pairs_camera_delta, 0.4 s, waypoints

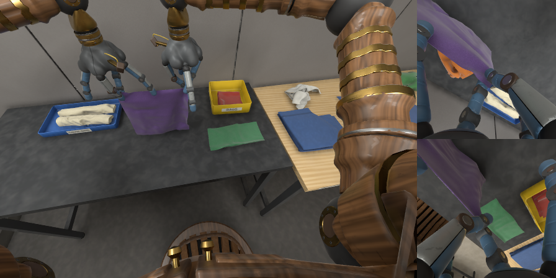R -86 -199 625, 0 59 81, 96 -22 17, 0, tips 0 3 175, 115 0 177, -16 -7 175, -115 0 177. L -321 -165 592, 0 58 81, 10 81 -58, 0, tips 0 9 182, 116 0 177, -2 -8 183, -116 0 177. Base. Head -10 54. Camera 648, 0 -58 -81

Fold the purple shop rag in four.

R: position x=+5 y=+41 z=+4 rotation rx=+0.5 ry=-3.3 rz=-4.0 thumb thumb_x=+0 thumb_y=+6 thumb_z=-4 index index_x=+0 index_y=+0 index_z=+0 middle middle_x=+16 middle_y=-13 middle_z=-7 ring ring_x=+0 ring_y=+0 ring_z=+0 | L: position x=+5 y=+42 z=+4 rotation rx=+0.0 ry=+0.1 rz=-0.1 thumb thumb_x=+0 thumb_y=-17 thumb_z=-10 index index_x=+0 index_y=+0 index_z=+0 middle middle_x=+2 middle_y=+25 middle_z=-13 ring ring_x=+0 ring_y=+0 ring_z=+0 | base forward=+0 left=+0 turn_left=+0.0
